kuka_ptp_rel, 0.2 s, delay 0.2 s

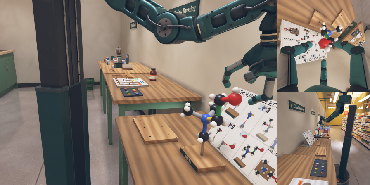R joints 29 55 56 6 -106 -140, 558 -175 358, -15 62 -77, -38 68 63, 72, tips 0 -45 152, 38 22 153, -38 22 153. Torso joints 812. Base. Camera 365 -790 489, -18 95 -26, 98 19 2

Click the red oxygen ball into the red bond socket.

PTP_REL {A1 0.75, A2 2.87, A3 -3.28, A4 0.06, A5 0.33, A6 -0.77}
GRIP(90.1)
